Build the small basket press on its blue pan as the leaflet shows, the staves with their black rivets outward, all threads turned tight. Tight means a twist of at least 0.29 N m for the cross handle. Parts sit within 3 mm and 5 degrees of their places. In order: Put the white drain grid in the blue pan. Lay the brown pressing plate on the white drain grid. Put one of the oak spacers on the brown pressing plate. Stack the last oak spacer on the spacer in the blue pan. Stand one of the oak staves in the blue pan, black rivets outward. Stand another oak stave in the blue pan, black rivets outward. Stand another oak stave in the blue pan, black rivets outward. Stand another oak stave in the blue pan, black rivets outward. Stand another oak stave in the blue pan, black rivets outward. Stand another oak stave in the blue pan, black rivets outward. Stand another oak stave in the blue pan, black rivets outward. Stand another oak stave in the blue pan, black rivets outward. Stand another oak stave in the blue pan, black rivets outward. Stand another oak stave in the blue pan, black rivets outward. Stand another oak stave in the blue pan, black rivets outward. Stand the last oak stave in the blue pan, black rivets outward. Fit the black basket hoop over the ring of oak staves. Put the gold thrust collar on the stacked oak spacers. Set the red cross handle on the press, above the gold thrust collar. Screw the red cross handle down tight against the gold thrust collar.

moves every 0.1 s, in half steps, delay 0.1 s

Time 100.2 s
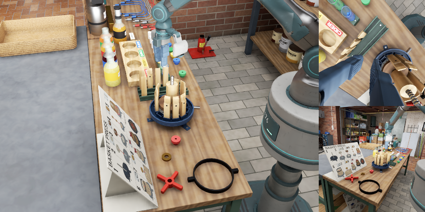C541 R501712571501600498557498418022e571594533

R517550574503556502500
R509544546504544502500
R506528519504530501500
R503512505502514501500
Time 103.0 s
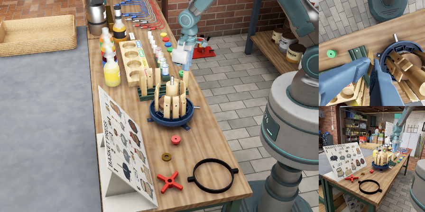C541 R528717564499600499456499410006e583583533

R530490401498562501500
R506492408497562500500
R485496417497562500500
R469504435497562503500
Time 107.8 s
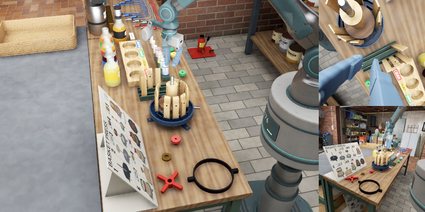C541 R505709566499600500420500560022e576587529

R456542581501562502500
R462538569501562501500
R468536556502562501500
R479532536502554501500
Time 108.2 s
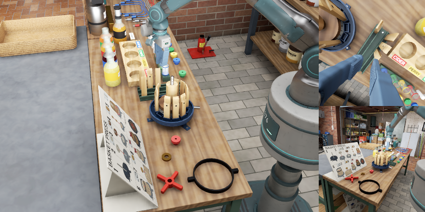C541 R497717581500600499450501587022e567603540

R490524517502542501500
R498512506502524501500
R500502500501510502500
R502498498
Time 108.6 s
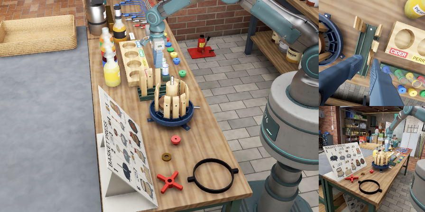C541 R493723586500600500480500598022e564611543

hold
hold
hold
R502512498
R504528499
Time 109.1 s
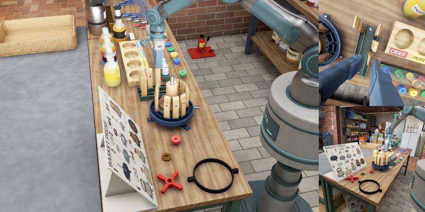C541 R493723586500600500480500598022e564610543

R504538499
R502534498
R503528496
R503522495
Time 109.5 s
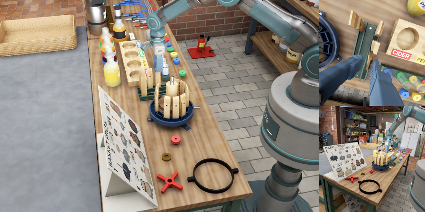C541 R493730587500600500480500598022e563614545

R503510495
hold
R502496498
R502496498500500500478
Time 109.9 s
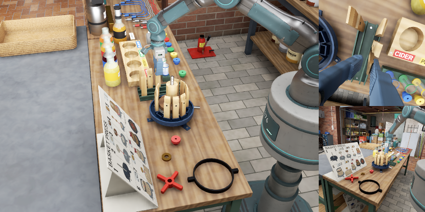C541 R494734586500600500480500598022e562616545

hold
hold
hold
R502494498
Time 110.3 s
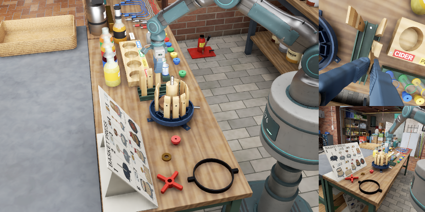C541 R494734586500600500480500598007e562616545

R502474498
R503452496
R507442485
R512448472
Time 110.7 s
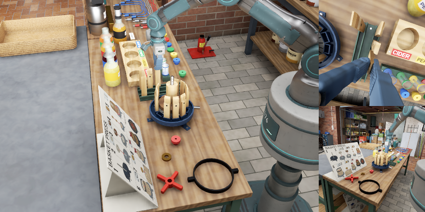C541 R494728586500600500480500598006e563613544

R522450445
R529452422
R534460407502500500500
R535472403504500501500
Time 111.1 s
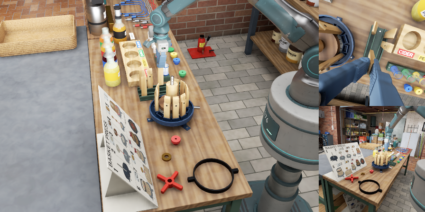C541 R497719576499600500480499598006e567601537

R535486403
R534498407
R527510428
R518514455500500498500
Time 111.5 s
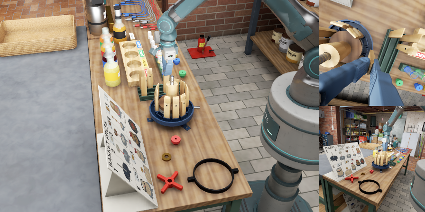C541 R505717554499600503480497598006e572590526

R510510480
hold
hold
hold
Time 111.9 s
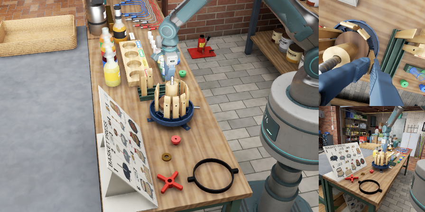C541 R506719550500600503480497598006e572589524

hold
R500502498
R500506498
R502508498
R502508498
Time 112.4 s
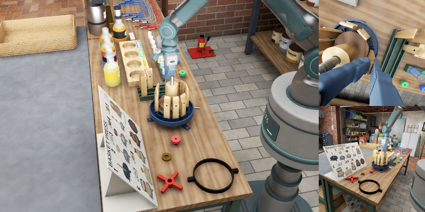C541 R506720550500600503480497598006e571590524

R504510499
R502510498
R502508498
R502508498
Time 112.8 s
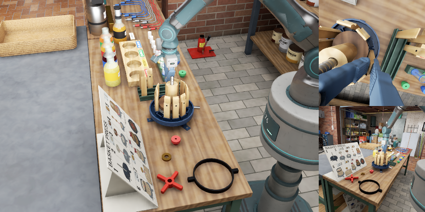C541 R506722550500600503480497598006e570591524

R502508498
R502508498
R502504498
hold
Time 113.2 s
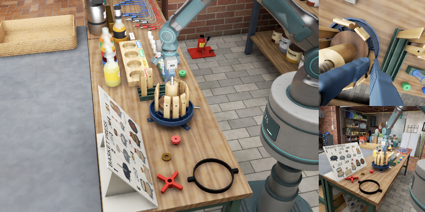C541 R506724551500600503480497598006e569592525

R502496498
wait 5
R502498498500500500510
hold
hold
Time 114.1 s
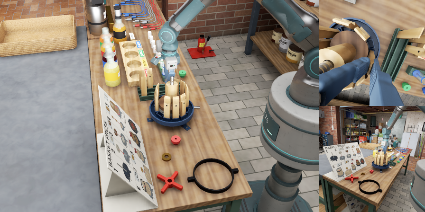C541 R506724551500600503480497598009e569592525

hold
R502486498
R502464500
R499446504500500502505
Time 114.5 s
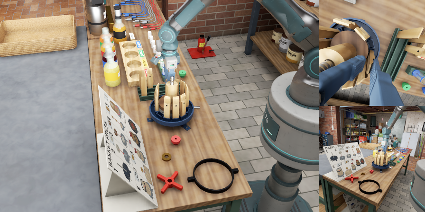C541 R506723551500600503480497598016e569592525

R494444509
R480454516
R457468530
R436484542498500498500
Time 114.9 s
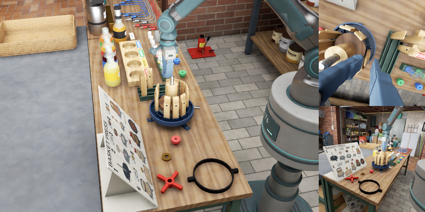C541 R503713554499600503480497598021e573588524

R420500549496500497500
R416518548
R417534544498500502500
R431544535
